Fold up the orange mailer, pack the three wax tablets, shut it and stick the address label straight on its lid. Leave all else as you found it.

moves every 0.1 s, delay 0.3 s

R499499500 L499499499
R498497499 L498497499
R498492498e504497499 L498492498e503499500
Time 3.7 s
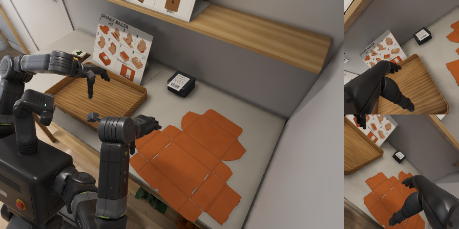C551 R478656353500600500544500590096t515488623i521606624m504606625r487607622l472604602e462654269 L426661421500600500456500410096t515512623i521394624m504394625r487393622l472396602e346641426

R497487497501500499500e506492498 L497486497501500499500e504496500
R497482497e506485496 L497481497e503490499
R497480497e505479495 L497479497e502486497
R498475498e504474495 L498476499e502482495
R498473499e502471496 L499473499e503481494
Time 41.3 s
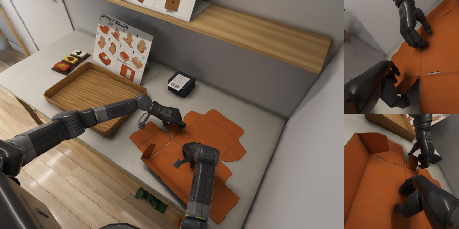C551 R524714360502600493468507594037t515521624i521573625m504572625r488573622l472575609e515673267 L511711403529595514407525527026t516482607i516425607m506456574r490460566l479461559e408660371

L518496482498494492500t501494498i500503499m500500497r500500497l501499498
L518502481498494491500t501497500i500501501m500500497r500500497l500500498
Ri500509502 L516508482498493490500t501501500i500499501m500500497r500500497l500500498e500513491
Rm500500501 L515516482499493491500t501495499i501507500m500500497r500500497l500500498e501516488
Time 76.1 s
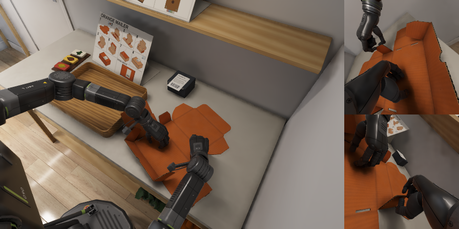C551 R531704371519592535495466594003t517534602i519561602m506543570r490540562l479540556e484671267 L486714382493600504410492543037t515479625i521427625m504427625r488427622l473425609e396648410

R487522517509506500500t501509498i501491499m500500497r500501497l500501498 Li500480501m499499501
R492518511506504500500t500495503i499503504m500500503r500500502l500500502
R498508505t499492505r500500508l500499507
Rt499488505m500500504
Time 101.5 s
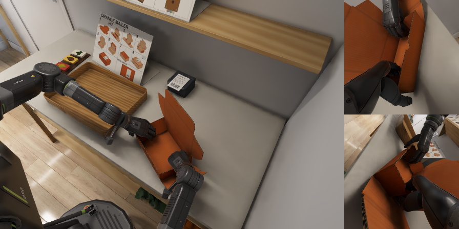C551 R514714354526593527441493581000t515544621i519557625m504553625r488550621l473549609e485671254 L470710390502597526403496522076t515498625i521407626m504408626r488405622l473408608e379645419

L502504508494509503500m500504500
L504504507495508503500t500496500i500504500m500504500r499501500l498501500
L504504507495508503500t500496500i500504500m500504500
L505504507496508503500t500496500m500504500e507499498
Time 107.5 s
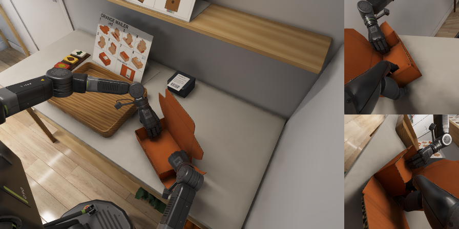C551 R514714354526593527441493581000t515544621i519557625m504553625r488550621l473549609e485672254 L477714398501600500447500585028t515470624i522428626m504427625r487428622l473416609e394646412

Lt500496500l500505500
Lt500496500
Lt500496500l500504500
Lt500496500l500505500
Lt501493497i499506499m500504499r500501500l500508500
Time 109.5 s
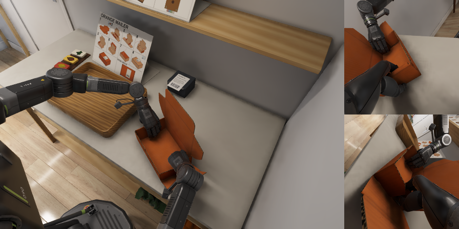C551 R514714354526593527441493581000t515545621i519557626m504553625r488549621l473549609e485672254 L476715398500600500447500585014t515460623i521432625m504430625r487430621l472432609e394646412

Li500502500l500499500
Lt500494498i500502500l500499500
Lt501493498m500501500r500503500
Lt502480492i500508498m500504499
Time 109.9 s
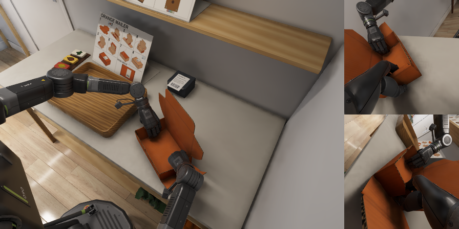C551 R514714354526593527441493581000t515545621i519557626m504553625r488549621l473549609e485672254 L477715398501600500449500586019t515464624i521430625m504430625r487430621l472432609e395646412

Lt504468485i500515496m500508498r500504499
Lt504466482i499516495m500509497r500505499
Lt504468483l500501500
Li499515495m500508497r501505499
L504499497500500500500
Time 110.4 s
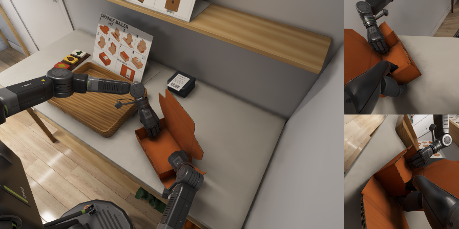C551 R514714354526593527441493581000t515545621i519557626m504553625r488549621l473549609e485672254 L477715398500600500448500586012t515460623i521433624m504432624r487432621l472431609e394646412

Lt504470485m501507498
hold
hold
hold
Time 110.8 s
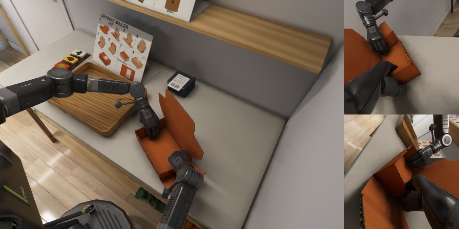C551 R514714354526593527441493581000t515545621i519557626m504553625r488549621l473549609e485672254 L477715398500600500449500586011t515459623i520434624m504433624r488433621l473432609e394646412

L503499498
L502499499
L502499499
L502499500t503475488i500512497m500506498
L501499500t502482492i500508498m500504499
L501499501t501487495i500506499m500503499r500503499
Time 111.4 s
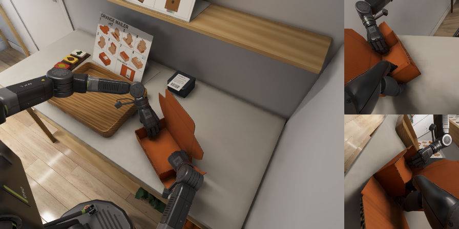C551 R514714354526593527441493581000t515545621i519557626m504553625r488549621l473549609e485672254 L476715399500600501449500586010t515458623i520434624m504433624r488433621l473432609e394646412

Lt501491496i500504499m500501499
L501500501t500494497i500503499r500502499
Lt501491497i500505499m500503499
Lt502480491i500511497m500506498r500504499
Lt504471485i499516495m500509497r500505499
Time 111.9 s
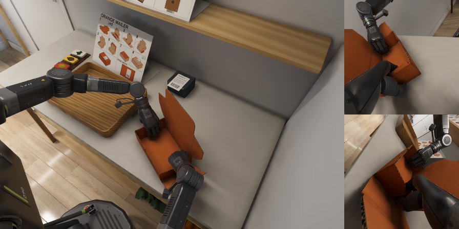C551 R514714354526593527441493581000t515545621i519557626m504553625r488549621l473549609e485672254 L476715399500600500449500586012t515459623i521433625m504432625r488432621l473432609e394646412

hold
Li499516495m500509497r500506498l500501500
hold
Li500516495
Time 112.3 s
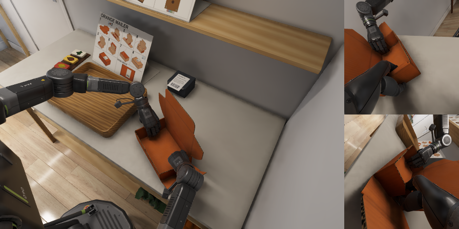C551 R514714354526593527441493580000t515545621i519557626m504553625r488549621l473549609e485672254 L476715399500600500449500586009t515457623i521434625m504433625r487433621l473432609e394646412

Ll500501500
hold
hold
hold
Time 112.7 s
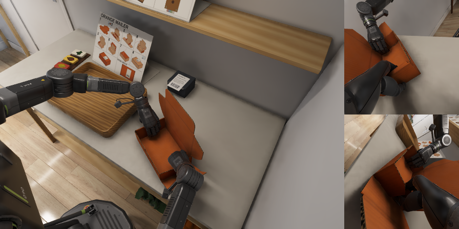C551 R514714354526593527441493581000t515545621i519557626m504553625r488549621l473549609e485672254 L476715399500600500449500586008t515457622i521434624m504434624r487433621l473433609e394646412

L502500501
L503500501
Lt503474487m501508497
hold
hold
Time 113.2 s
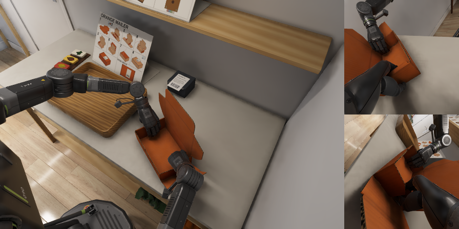C551 R514714354526593527441493581000t515545621i519557626m504553625r488549621l473549609e485672254 L476715399500600500449500586008t515457622i521435624m504434624r487434621l473433609e394646412

R501501500500500500500
hold
R501502501
hold
hold
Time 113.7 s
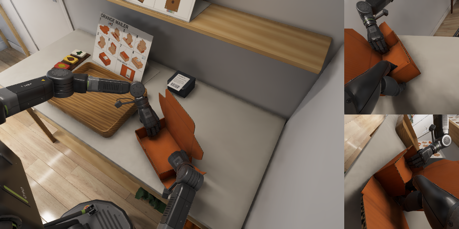C551 R514714354526593527441493581000t516544621i519557626m504553625r488549621l473549609e485672254 L477715399500600500449500586008t515457623i521435624m504434624r487434621l473433609e394646412

hold
R499499499500500500500 L499500500i499516494m500509496r501506498l500501500
hold
R499499500
hold
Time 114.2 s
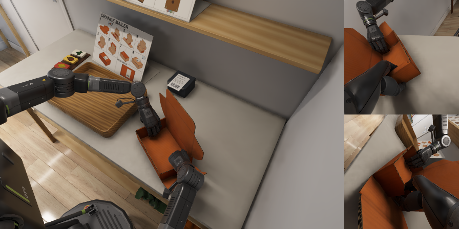C551 R514714354526592528441492581000t517544621i519557626m504552625r488549621l473549609e485672254 L477715399500600500449500586007t515456623i521435624m504434624r487434621l473433609e394646412

Rt501518492i501485495m500493497r500499499 Lt502479490i500513496m500507497r500505499l500502500
Rt500504498i500496499m500498499r500499500 Lt501485494i500509497m500505498r500504499
Rt500499500i499500500m500501500r500501500l500501500 Lt501489496i500507498m500504498
Rt500499500i499501500m500502500r500502500l500502500 Lt500491497i500505499m500503499r501503499l500501500
Rt500499500i500502500m500502500r500503500l500503500 Lt500493497i500504499
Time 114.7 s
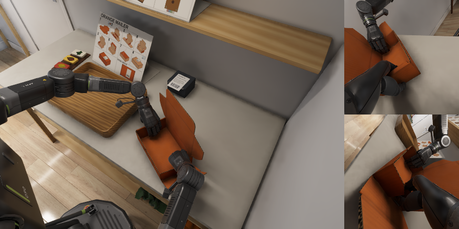C551 R514713354526592528441492581000t517544622i520557626m504553626r488549621l473549609e485672254 L477715399500600500449500586007t515457623i521436624m504435624r487434621l472434609e394646412

Rt500498500i500502500m500503500r500503500l500503500 Lt500493498i500503499m500502499
Rt500492501i500507499m500509500r500508500l499508500 Lt500494498r500502499
Rt499488501i501506499m500510499r500508500l499511500
Rt499490501i502504499r500509500l500512501 Lt500494498l501500500
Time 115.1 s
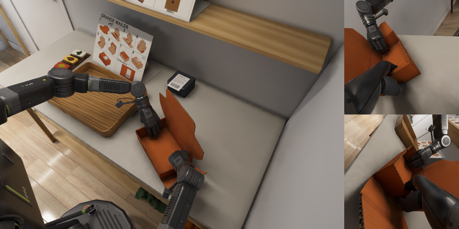C551 R514713354526593528441492581001t516541622i519560626m504555626r488551621l473551608e485672254 L477715399500600500449500586008t515458623i521435624m504434624r488434621l472435610e394646412

Rt499494501m500503500r499508501l500509501 Lt500495498i500503499
R499496499498500501500t499495501i501501500m500502500r499507501l501507500 Lm500502500r500501500
R498485496496500501500t499494501 Li500502500l499501500
R498471495t500493501i500503500m500503500r500504500l500504500
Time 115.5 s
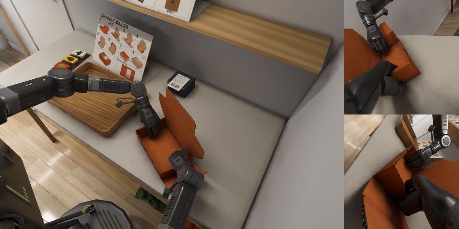C551 R514713354526593528441492581019t516531623i520565625m504565625r488561621l472564609e485672254 L477715399500600500449500586009t515458623i521435624m504434624r488434621l473434610e394646412

R498456496t500497500 Lr500502499
R499449498500501501500t500498500i500503500m500503500r500504500l500503500
R499455499501505503500i500502500 Ll501500500
R496467500502512506500
